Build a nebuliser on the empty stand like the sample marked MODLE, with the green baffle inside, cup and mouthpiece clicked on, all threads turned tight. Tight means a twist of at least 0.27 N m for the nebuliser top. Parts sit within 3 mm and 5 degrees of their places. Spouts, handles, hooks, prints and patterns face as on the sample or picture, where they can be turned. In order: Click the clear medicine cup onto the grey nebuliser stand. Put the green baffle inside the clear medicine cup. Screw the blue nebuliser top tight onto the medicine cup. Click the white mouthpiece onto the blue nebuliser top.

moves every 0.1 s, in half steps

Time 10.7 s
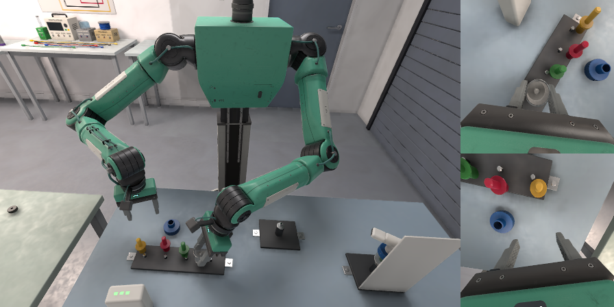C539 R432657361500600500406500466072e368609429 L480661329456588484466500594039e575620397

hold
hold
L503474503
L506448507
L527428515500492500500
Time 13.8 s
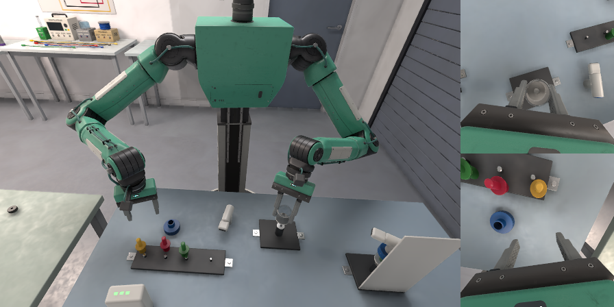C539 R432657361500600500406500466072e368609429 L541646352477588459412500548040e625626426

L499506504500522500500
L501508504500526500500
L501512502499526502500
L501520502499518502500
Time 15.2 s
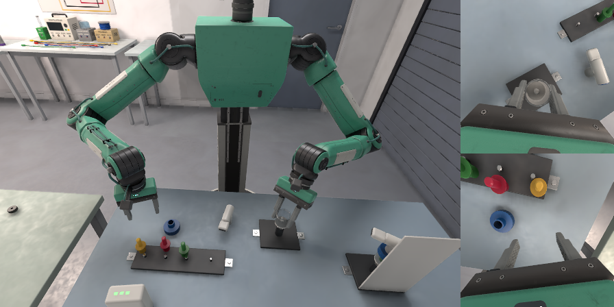C539 R432657361500600499406500466072e368609429 L541650353469588463424500565042e628625428

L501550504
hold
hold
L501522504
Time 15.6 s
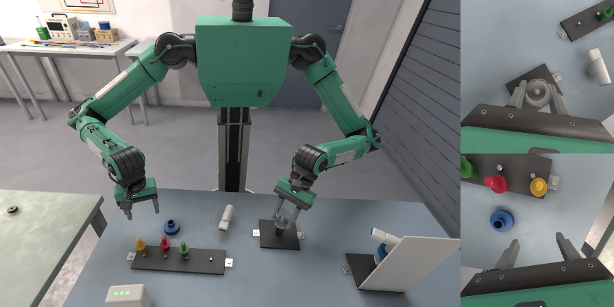C539 R432657361500600499406500466072e369609429 L541652353468587462424500565042e629625429

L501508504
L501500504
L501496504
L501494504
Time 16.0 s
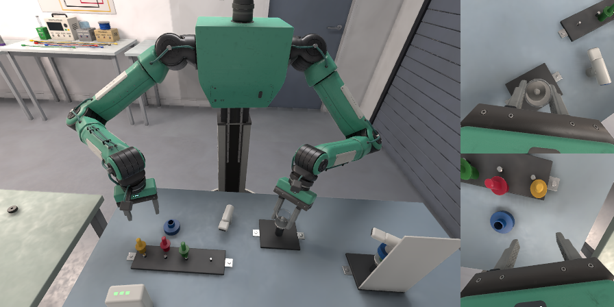C539 R432657361500600500406500466072e368609429 L541652353469588463424500565042e629625429

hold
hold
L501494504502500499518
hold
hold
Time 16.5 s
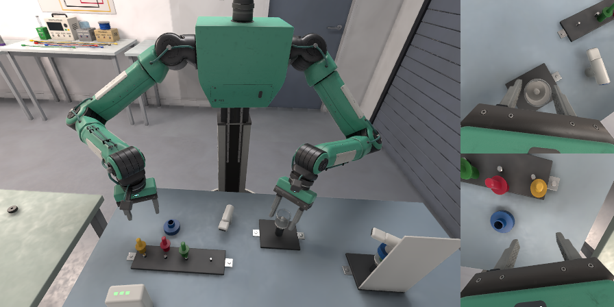C539 R432656361500600500406500466072e368609429 L541651353469588464424500565060e629625429

hold
R504498499 L502496501
R516488491495500497500 L502476501
R534478480488500495460 L501452502
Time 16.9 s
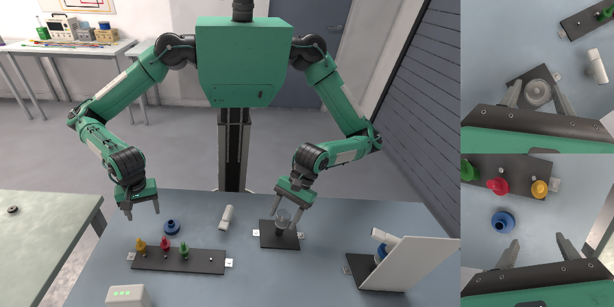C539 R433656360501600498406500466072e369610428 L541649353469588464424500565060e629624428

R557468467482500495500 L501424504
R575464456477500492500 L505404505502500499500
R583464449474500491500 L526404518503500497500
R585468447473500491500e552534458 L549416534505500496500
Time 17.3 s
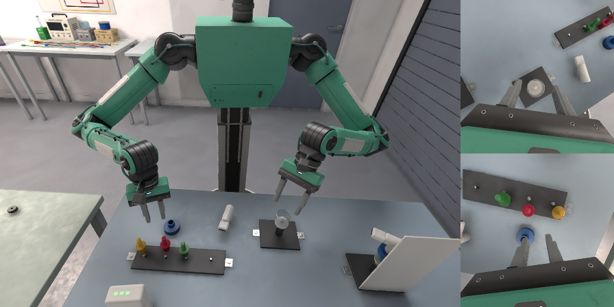C539 R447649351506598483406500466032e376614421 L543631354470589465424500565060e630618422

R585476447473500491500e557536461 L568436549505500495500
R582484452474500491500 L581450556507500494500
R566492460479500493500 L586458561507500494500
R544498473484500496500 L586462561507500494500
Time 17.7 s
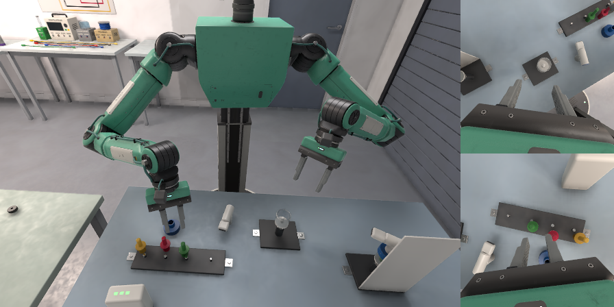C539 R464646341512593467406500466032e387620414 L558619365474591468424500565060e643609428

R521500488 L584470561507500494500
R506500498 L581478558507500494500
L566490548507500496500
L547498534505500496500
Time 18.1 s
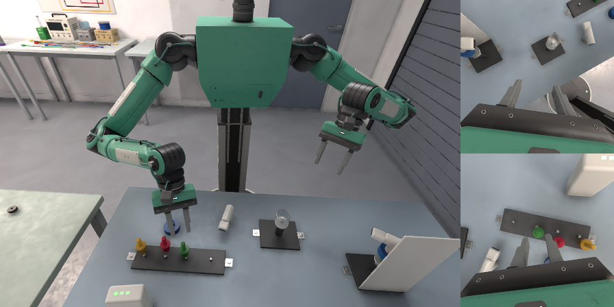C539 R467646339513592463406500467032e388621413 L575615377477593473424500565060e656599443

L524500518
hold
L499500502
hold
